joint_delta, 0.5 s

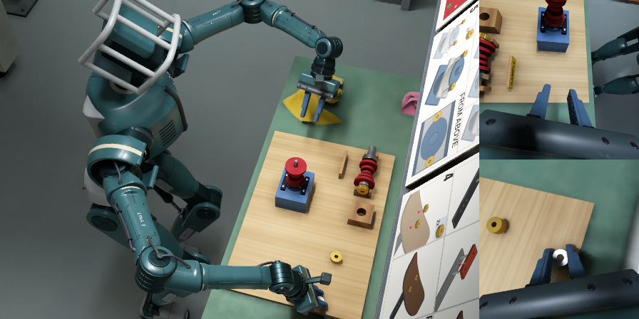R joints 101 63 -121 83 -79 38 -6, 585 -388 889, 49 20 -85, 37 -93 0, 25. L joints 92 42 -88 81 122 -82 110, 502 138 1003, -17 -52 -84, -95 32 0, 31. Torso joints 371. Base. Camera 558 -1147 2521, -13 58 -80, 99 16 -4

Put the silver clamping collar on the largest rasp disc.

R613503480608439569635490 L501500500500500499500500 T499 B500500500
